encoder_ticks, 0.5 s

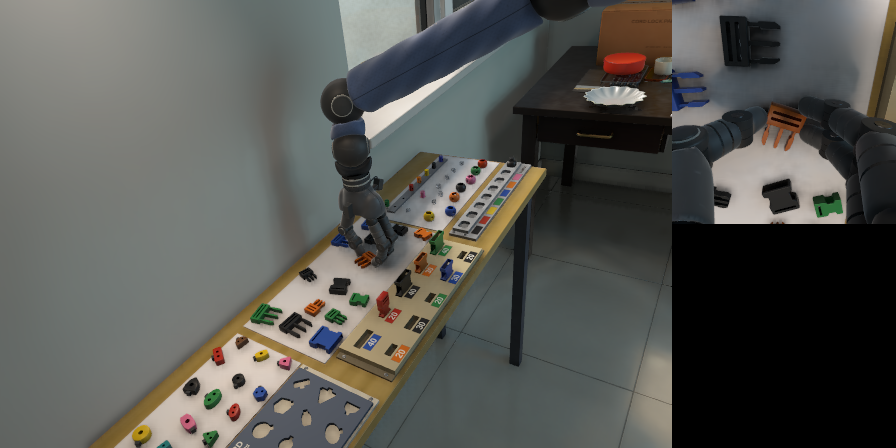R joints 71 40 -95 72 -70 -9 -52, 839 -379 22, -2 -1 -100, -99 12 2, 31, tips 0 -28 176, 15 23 177, -15 27 178. Torso joints 866. Base. Camera 304 387 691, 53 -66 -53, -83 -54 -16
2859,2507,966,2865,1247,1949,1453,31,0,-28,176,15,23,177,-15,27,178,866,0,0,2048

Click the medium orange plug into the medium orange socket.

2857,2519,980,2877,1249,1950,1485,40,0,-34,176,15,28,177,-15,32,178,866,0,0,2048
